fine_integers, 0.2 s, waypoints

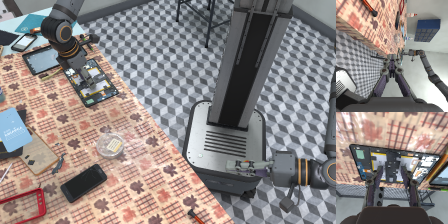R 254 -558 25, -16 14 -98, -63 -78 0, 48. L 525 -55 92, -6 -94 -33, -1 -33 94, 0. Camera 909 -164 756, -62 -10 -78, -20 98 3
25428,-55844,2520,-28762,10209,3083,4820,52455,-5485,9224,19104,-539,-535,0

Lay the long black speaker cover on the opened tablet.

25429,-55854,2503,-28758,10205,3086,6983,52475,-5502,9213,19106,-540,-538,0
